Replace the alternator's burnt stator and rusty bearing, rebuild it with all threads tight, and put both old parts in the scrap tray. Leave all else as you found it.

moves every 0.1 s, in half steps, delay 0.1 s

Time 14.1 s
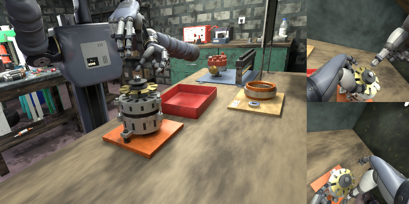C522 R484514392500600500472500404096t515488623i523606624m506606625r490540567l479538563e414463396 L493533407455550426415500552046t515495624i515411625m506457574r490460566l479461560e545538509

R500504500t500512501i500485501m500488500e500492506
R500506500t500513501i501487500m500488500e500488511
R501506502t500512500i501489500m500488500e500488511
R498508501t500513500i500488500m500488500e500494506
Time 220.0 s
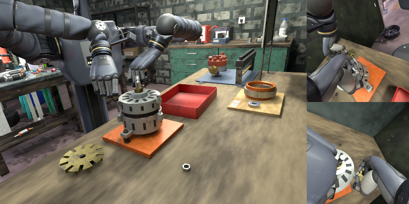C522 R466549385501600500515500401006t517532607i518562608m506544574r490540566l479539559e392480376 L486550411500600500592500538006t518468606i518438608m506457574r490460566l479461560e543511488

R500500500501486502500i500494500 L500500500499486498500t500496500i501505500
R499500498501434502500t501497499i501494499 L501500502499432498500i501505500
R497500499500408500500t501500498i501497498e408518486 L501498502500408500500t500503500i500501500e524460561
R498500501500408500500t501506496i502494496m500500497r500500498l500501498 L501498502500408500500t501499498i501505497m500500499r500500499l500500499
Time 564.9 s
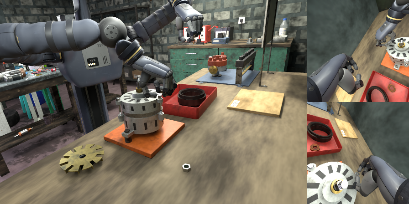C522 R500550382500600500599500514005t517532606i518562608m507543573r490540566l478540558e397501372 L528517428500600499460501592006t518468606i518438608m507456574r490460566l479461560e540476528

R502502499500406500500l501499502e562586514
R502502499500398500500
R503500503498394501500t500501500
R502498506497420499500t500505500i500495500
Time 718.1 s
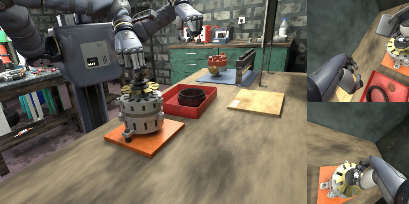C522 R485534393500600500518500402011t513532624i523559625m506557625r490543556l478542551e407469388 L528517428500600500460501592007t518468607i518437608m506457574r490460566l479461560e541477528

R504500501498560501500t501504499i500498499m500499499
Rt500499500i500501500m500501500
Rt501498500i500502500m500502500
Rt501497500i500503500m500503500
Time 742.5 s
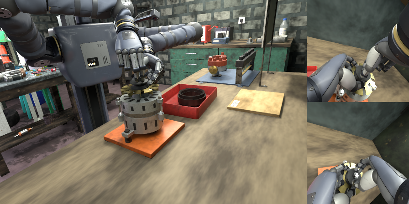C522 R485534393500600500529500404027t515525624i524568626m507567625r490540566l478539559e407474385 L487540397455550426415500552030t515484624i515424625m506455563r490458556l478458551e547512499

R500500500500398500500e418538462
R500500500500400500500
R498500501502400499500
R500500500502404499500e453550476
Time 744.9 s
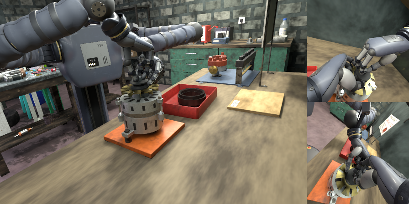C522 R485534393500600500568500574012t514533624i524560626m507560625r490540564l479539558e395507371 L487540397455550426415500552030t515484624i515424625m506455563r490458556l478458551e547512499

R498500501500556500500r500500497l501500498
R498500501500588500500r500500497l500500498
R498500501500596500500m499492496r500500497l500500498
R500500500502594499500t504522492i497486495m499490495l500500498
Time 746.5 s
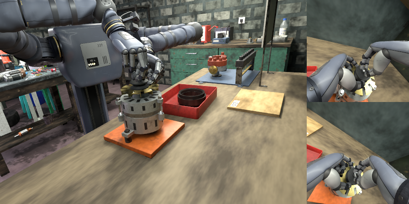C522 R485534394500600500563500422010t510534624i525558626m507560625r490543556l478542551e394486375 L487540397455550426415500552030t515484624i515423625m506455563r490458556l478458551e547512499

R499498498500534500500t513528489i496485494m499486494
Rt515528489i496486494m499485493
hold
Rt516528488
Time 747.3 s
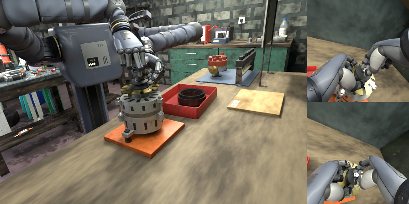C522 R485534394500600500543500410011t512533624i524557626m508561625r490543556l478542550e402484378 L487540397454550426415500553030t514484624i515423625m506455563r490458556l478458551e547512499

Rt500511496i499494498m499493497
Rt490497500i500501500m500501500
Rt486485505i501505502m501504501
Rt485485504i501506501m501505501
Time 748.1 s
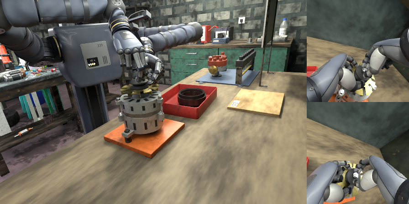C522 R485534393500600500543500409026t512526624i525565626m508568625r490542557l478541551e402484378 L487540397455550426415500552030t515484624i515424625m506455563r490458556l478458551e547512499

Rt503500500r500498504l501498506
R500500500500498500500t503501500m499500500r500499505
R500502500500468500500l501500504e471502491
R500502500500424500500t501501500i500499500l500500502
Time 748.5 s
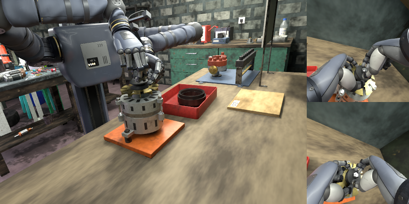C522 R485534394500600500546500411028t515525624i524568625m507568626r490540564l479539558e402484378 L487540397455550426415500552030t515484624i515424625m506455563r490458556l478458551e547512499

R497500499500400500500r500500502
R496498499500396500500
R498498501499398498500e446544481
R502500499501402497500
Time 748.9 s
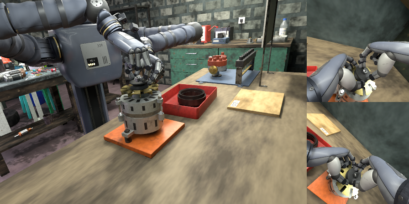C522 R484534394499600500593501464027t515526624i524568625m506568626r490540566l478539559e389491373 L487540397455550426415500552030t515484624i515423625m506455563r490458556l478458551e547512499

R502500499501420497500
R499500498501458497500
hold
R498500501500498500500
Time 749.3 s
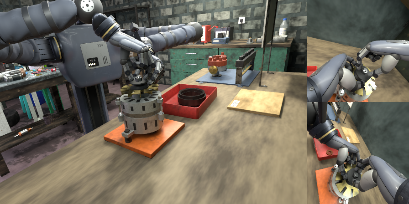C522 R485534393501600500600499509027t515526624i524568625m506568626r490540566l479539559e384499371 L487540397455550426415500552030t515484624i515423625m506455563r490458556l478458551e547512499

hold
R500500500
Rt500504500i500495500m500494500
hold
Rt500504500i500495500m500494500
Rt500504500i500495500m500494500
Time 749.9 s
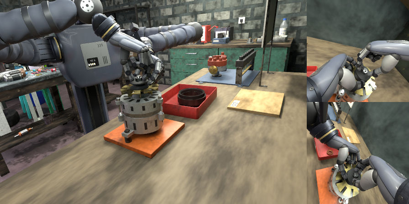C522 R485534393500600500600500510020t515528624i524564626m506564626r490540566l479539559e384499371 L487540397455550426415500552030t515484624i515423625m506455563r490458556l478458551e547512499

Ri500495500m500494500
Rt500499500i500494500m500499499
Rt501510497i499495498m500495497r500500499
Rt502523492i498490496m499489494r500500497l501501498
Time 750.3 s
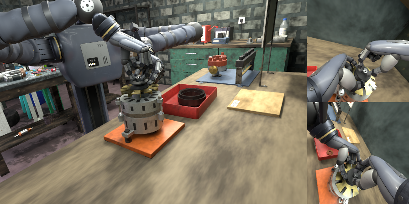C522 R485534394501600500600499510015t515529624i524559626m506560626r490540566l479539559e384499371 L487540397455550426415500552030t515484624i515424625m506455563r490458556l478458551e547512499

Rt503528489i498488494m499486493
Rt502522492i498490496m499488495r500500497l501500497
R500498500500514500500t502522492i498490496r500500497l500500498
R500498500500550500500t501522492r500500497l500500498
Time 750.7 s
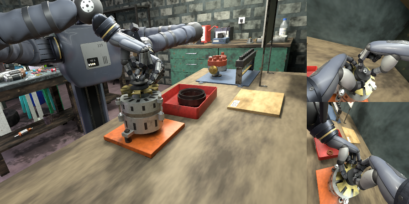C522 R485535394500600500600500508011t516532624i524558625m506559625r490540563l479539557e384499371 L487540397455550426415500552030t515484624i515424625m506455563r490458556l478458551e547512499

R500500500500578500500r500500497l500500498
R500498500500594500500t504522492m500487494r500500497l500501498e530446517
R500498500500598500500t507524490i497491496m500484492l500501498
R499498498500570500500t509527489i497489496m499482491r500501498l500501498
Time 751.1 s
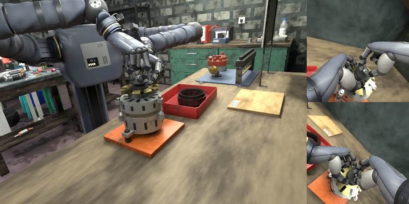C522 R485535394500600500587500452010t510534623i525556624m506561626r491540559l479540554e387491373 L487540397455550426415500553030t515484624i515423625m506455563r490458556l478458551e547512499

R499498498500530500500t512530487i497488495m498480490l500501498
Rr499501499l500501498
Rt514529487r499501499
Rt514529487i496488495m505485492
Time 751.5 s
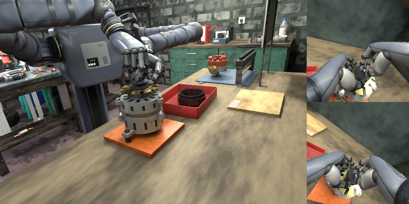C522 R485535394500600500575500434006t509535623i525555624m500557625r490541557l478542551e393487375 L487540397454550426415500553029t515484624i515423625m506455563r490458556l478458551e547512499

hold
Rt510519493i497491496m504489494
R499498498t502505499i499497499m500496498
Rt499499500i500500499m497499500
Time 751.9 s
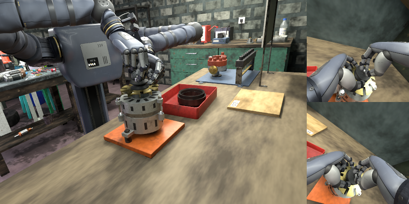C522 R485535394500600499575500434007t509535623i526556625m503558625r490541557l478542551e393487375 L487540397454550426415500553029t515483624i515423625m506455563r490458556l478458551e547512499

Rt499498500i499502500m497501500
Rt500497500i500504500m498503500
Rt502496500i500506500m499505499r500500501l500500501
Rt505493500i500509500m502507500r500499504l501498503
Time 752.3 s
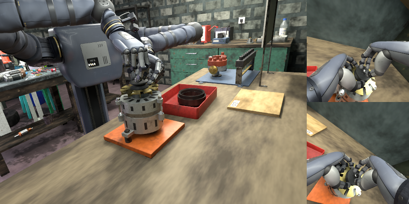C522 R485534393500600499575500433014t508531623i526560625m500560625r490541557l478542551e393487375 L487540397455550426415500553030t515484624i515423625m506455563r490458556l478458551e547512499

Rt505495501i498507501m504506500l501497503
Rt504497501r500499506l500499502
Rm504502500l501498503
R500500500500486500500r500501503l500501504
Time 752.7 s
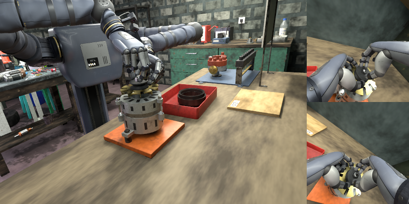C522 R485534393500600500575500434027t514525624i524568625m504567625r490540563l478539555e393487375 L487540397455550426415500552030t515484624i515424625m506455563r490458556l478458551e547512499

R500500500500448500500t501500500r500500502l500501503
R498502501500414500500r500500502l500500503e452534483
R497500499500404500500l500500501 Lt503475495r500499499
R499498498502408499500l500500501
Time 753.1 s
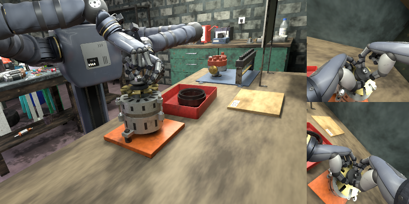C522 R485535394499600500596500472027t515525624i524568625m506568625r490540566l478539559e387491373 L487540397455550426415500552030t515484624i515424625m506455563r490458556l478458551e547512499

R502498499501436497500
hold
R498500501500494500500
hold
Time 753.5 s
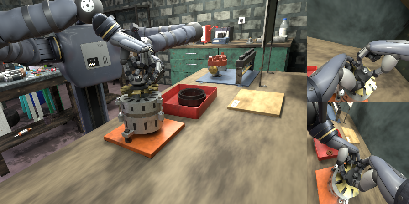C522 R485534394500600500600500509027t515525624i524568625m506568625r490540566l478539559e384498371 L487540397455550426415500552030t515484624i515424625m506455563r490457556l478458551e547512499

hold
hold
Rt500504500i500495500m500496500
Rm500495500
Rt500504500i500494500m500495500
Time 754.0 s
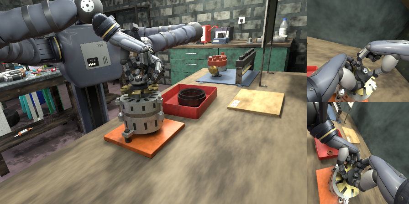C522 R485534394500600500600500510023t515527624i524565626m506566625r490540566l478539559e384498371 L487540397455550426415500552030t515484624i515424625m506455563r490457556l478458551e547512499

Rt500504500i500494500m500495500
Rt500501500i500494500m500495500
Rt500499500i500494500m500495500
Rt500502499i499498499m500500499
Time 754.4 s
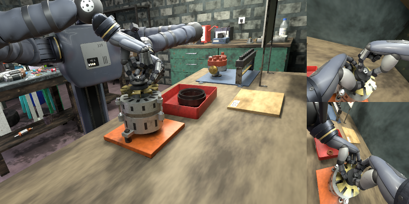C522 R485534394500600500600500510016t515529624i524559626m506560626r490540566l478539559e384498371 L487540397455550426415500552030t515484624i515424625m506455563r490457556l478458551e547512499

Rt502521494i498491496m500493496r500500498l501500499
Rt505538483i496483492m499485491r500500497l501500497
Rt507546474i495476488m499479488r500500497
R500500500500506500500m499478488r500500497l501500497
R501498497500534500500t502541476i495476488m500478487r500500497
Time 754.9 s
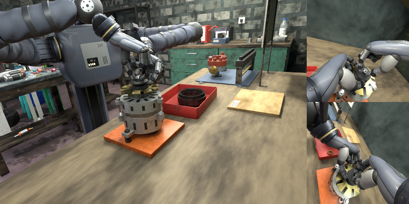C522 R485535394500600500600500510008t519535623i524557625m505559624r490540563l479540557e384498371 L487540397455550426415500552030t515484624i515424625m506455563r490457556l478458551e547512499

R499498498500564500500m500477487r500500497l500500498
R500500500500578500500t501541476i495478489r500500497l500500498
R501500497500576500500i495481490l500500498e529456515
R501500496498550501500m499474485r500501497l500501498
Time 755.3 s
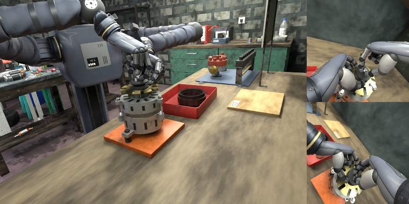C522 R485535394500600501596500471008t514534623i524553624m505561625r490540560l479540554e386493372 L487540397455550426415500552030t515484624i515424625m506455563r490457556l478458551e547512499

R497500492
Rt512542475i498485492l500501498
hold
R497500491500508500500i499484492m497473484r500501499l500501499
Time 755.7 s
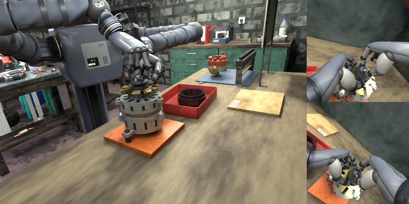C522 R485534395501600500587500451008t509534623i521552623m507562625r490541557l478541552e389488374 L487540397454550426415500553030t515484624i515424625m506455563r490457556l478458551e547512499

R493500488501540502500
R493500488499568503500t516543475r499502499
R494500489498554501500m496472483
Rt517543475i499487493
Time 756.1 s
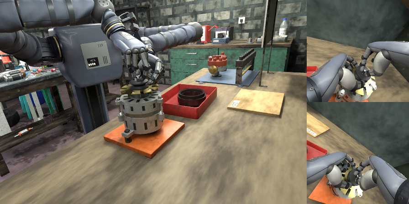C522 R486535395501600501572500431007t507534622i521551623m508562625r490542556l478542551e394486375 L487540397454550426415500553029t515484624i515424625m506455563r490457556l478458551e547512499

Rt519543475i500489494m496471482
hold
Rt516535484i499492497m497477488
R495500493t501512496i499505502m499490496
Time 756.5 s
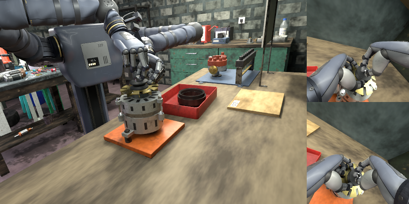C522 R485534394501600500566499425002t510535623i522541618m507563626r490543556l478542551e395485376 L488539398455550426415500552025t514481624i515427625m506455563r490457556l478458551e547512500

R497500492501502502500t493498499i498509504m501499499
Rt494496499i499510504m501500499
Rt496496500i500512505m501501499
Rt498495500i500513504m501502499
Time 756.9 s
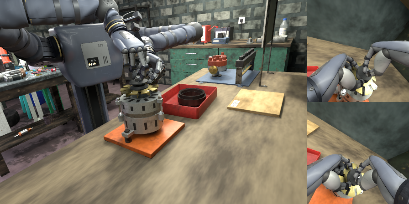C522 R485534394501600500565499424005t506534622i520542619m508565626r490543556l478542551e396485376 L488539398455550426415500552024t514480624i515428625m506455563r490457556l478458551e547512500

Rt504490501i500526506m500508499r500500503l500498504
Rt507492502i502532507m498508499r500499504l500499503
Rt508495502i504534506m498503500r500498507l501498505 Lt505479495
Ri505529503m499498500r500499504l501500503
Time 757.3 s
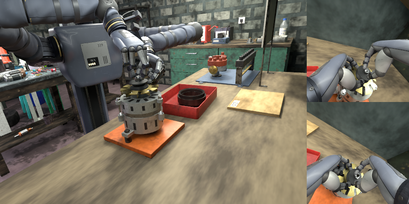C522 R485533394501600499565499424026t509524623i520558622m508572625r490542559l478540554e395484376 L488539398455550426415500552024t514480624i515428625m506455563r490457556l478458551e547512500

Rt503500500i503502500r500501503l500500503
Ri500491500r500500502l500500502
Rt501500500i499488500r500500502
Rl501500501
